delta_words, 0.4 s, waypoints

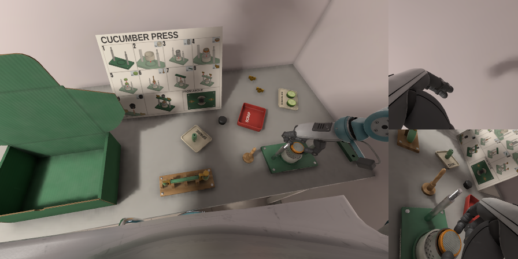R 339 495 234, 9 100 -4, -81 10 58, 20, tips 17 23 107, 17 70 107, 6 45 64. L -124 -40 443, 5 90 43, -11 44 -89, 96, tips 15 12 123, 21 -106 124, 4 -106 125. Base. Camera 561, 0 85 52, 100 0 0

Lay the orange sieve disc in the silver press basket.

R right 1 near 1 tipaway 0 open 2t500498500i500502500m500500500 L right 0 B500500500
